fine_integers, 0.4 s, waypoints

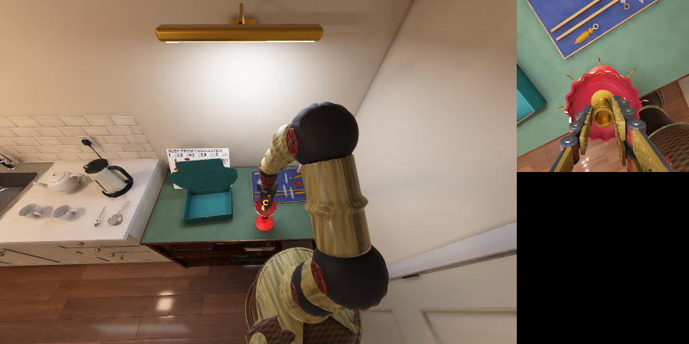R 442 -46 266, 0 0 -100, -72 -69 0, 27. Base. Camera 46 164 1077, 58 -24 -78, -38 -93 0
44241,-4575,26586,-28887,12269,48,2706,0,0,0

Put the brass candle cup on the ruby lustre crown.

44139,-4654,26252,-21043,23292,29,0,2,-8,1
